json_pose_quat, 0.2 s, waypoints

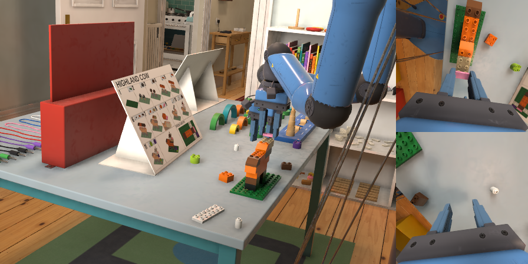R 400 -239 62, 0 0 -100, 97 -26 0, 49. L 323 -69 146, 0 0 -100, 100 4 0, 31. Base. Camera -66 1207 520, 42 -86 -29, -89 -46 7
{"right": {"position": [0.400, -0.239, 0.062], "rotation": [0.001, -0.793, -0.609, -0.002], "gripper": 0.049}, "left": {"position": [0.323, -0.069, 0.146], "rotation": [0.001, -0.694, -0.720, -0.002], "gripper": 0.031}, "base": [0.000, 0.000, 0.000]}

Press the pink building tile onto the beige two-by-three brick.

{"right": {"position": [0.400, -0.240, 0.062]}, "left": {"position": [0.323, -0.069, 0.145], "gripper": 0.000}}
